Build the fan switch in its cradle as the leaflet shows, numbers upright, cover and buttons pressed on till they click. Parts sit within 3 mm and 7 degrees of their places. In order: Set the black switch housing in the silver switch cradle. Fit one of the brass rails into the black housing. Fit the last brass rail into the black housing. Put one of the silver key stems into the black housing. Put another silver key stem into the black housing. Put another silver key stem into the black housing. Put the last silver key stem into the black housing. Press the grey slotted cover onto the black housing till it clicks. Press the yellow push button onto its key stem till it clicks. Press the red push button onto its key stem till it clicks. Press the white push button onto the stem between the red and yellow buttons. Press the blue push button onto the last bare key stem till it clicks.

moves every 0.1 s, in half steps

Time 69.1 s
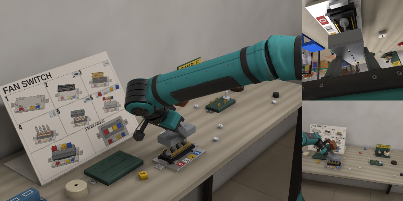C523 R516661556545573552424500565049

hold
hold
R502506499
R503514497498498501500
R503522497
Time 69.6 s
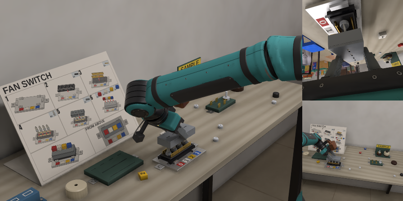C523 R516662556544573552424500565049

R504526499
R503526500
R502526499
R502524499
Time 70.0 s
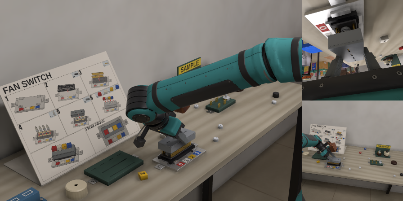C523 R516666556544574552424500564049

R502522499
hold
hold
hold
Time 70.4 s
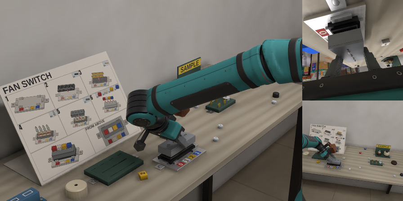C523 R516669556544574552424500565049

hold
R502506499
R502512499502502499500
R502518499
R502520499
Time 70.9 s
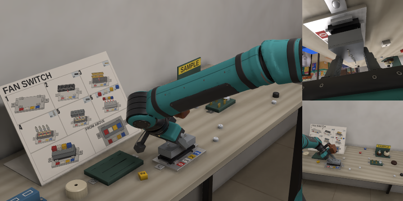C523 R516670556544573552424500565049

R503522500
R503526500498500501500
R504530502
R505536503497500503500
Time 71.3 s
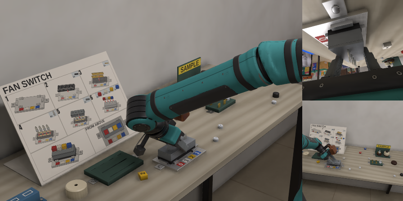C523 R516672556545573552424500565049

R505538503
hold
hold
hold
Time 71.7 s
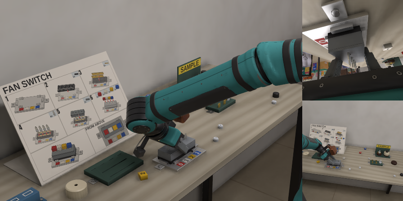C523 R516674556545573552424500565050

hold
R503514500498500501500
R502504499500500500510
R502502499
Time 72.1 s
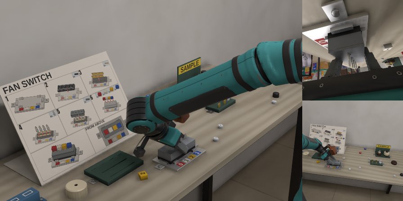C523 R516674556545573552424500565059

hold
hold
R500492497
R500484500
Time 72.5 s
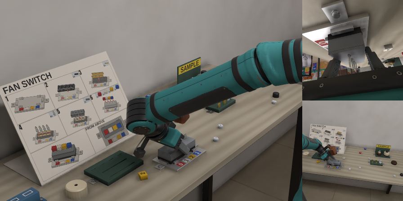C523 R516674556545573552424500565059

R499470498
R499452496500496500500
R495440491500492500476
R483442480500480500500
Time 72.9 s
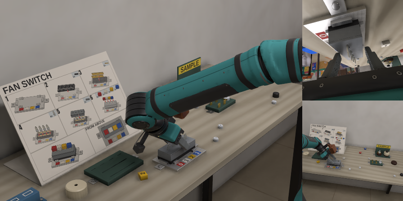C523 R515669556544573552423500564055

R473452471500468500500
R463468460498458501500
R459482451498452501500
R456490450498448501500
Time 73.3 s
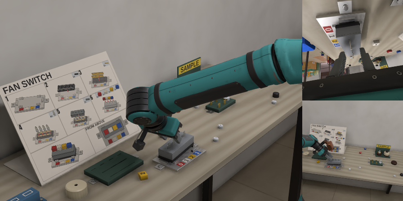C523 R510663551534573559413500549035

R456496451498448501500
R454498451498448501500
R455498451499448503500
R455498449501448502500
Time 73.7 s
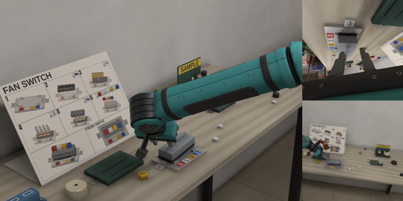C523 R503663544517574566403500524035

R455498449500448502500
R455498449500448502500
R454498448498448500500
R456500450498448500500
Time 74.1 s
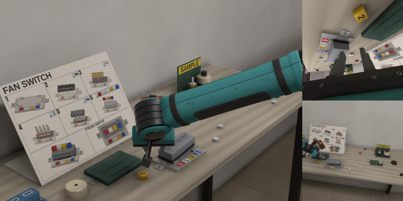C523 R496663536498573568400500497035

R456502451498450500500
R458512454498454502500
R465524458498458502500
R475536467498470501500
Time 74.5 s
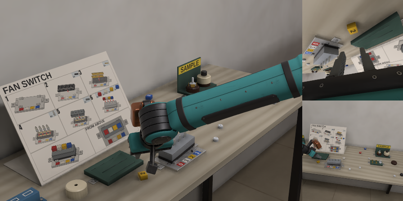C523 R490664529482574565404500472035

R485542479499480502500
R493532489
hold
R501506498500498500500
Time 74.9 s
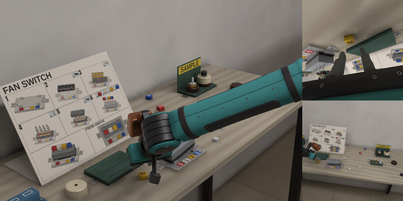C523 R488670527476574563407500464035

hold
hold
hold
R502508501
R503520503500498500500
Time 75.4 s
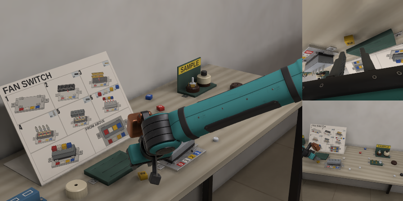C523 R488670527476574562407500464035

R503532503
R504540501
R503536499
R503526499
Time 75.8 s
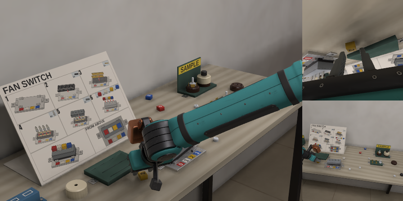C523 R488676527475574562407500463035

hold
hold
hold
R500500500500500500464
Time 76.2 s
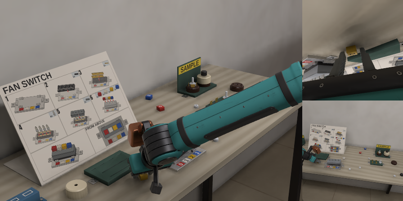C523 R488677527475574562407500463035

hold
hold
hold
R503496499
R503482499
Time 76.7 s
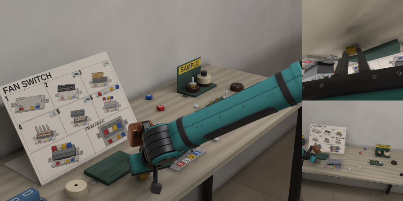C523 R488678527475574562407500463021

R503462499
R506434502500504500500
R510412508500508500500
R519402518500520500500
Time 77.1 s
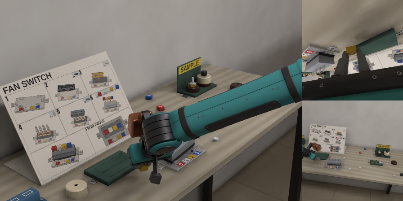C523 R488668528477574563406500465021

R529406530500532500500
R537432539500542500500
R543458545500548500500
R546480547502550500500
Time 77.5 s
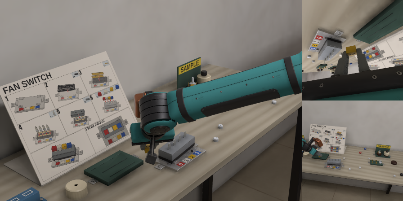C523 R494658534490575566401499485021

R548492546502552498500
R547496546502552498500
R546498547500552498500
R547498545500550500500
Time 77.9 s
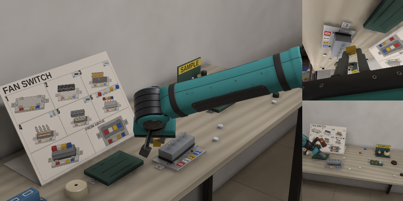C523 R500658541508575566401500512021

R546500546500550500500
R547498545502550500500
R547498545502552500500
R546498545501552498500
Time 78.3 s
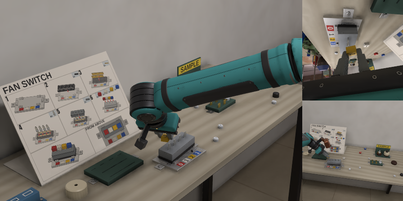C523 R507658548525574562407499537021

R545498543499550498500
R542498541499548498500
R537502537500542500500
R529506529502532499500
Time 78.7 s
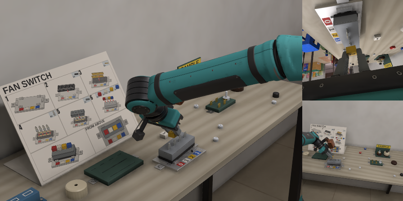C523 R513658554539575554419500559021

R521512520502522499500
R513510510500514500500
hold
hold
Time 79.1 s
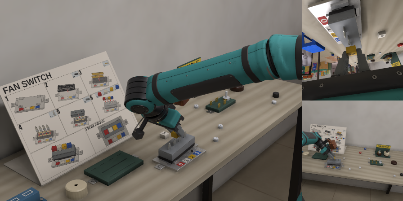C523 R515660556543574551424500565021

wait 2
R509500508
R516500515502500499500
R520502517
R519504516
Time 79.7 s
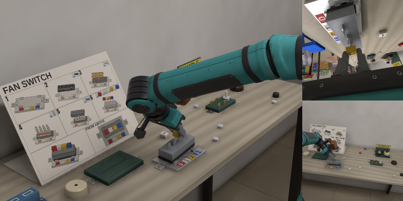C523 R517660558544574551424500565021

R512508511
R507510505
R504514502
R503518500
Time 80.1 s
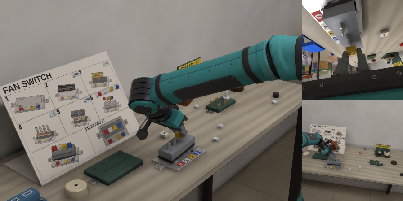C523 R518662559544574551424500565021

R503522500
R503528500498500501500
R504534502
R504540502497500503500
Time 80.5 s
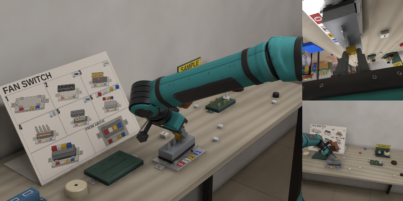C523 R518663559544573552424499565021

R504542502494500502500
hold
hold
hold
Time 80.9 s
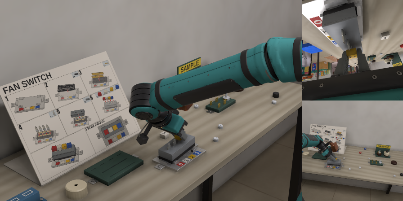C523 R518665559544573552424499565021

R503518500
R502506499
R502496499
R500486497
R496480493497500503500
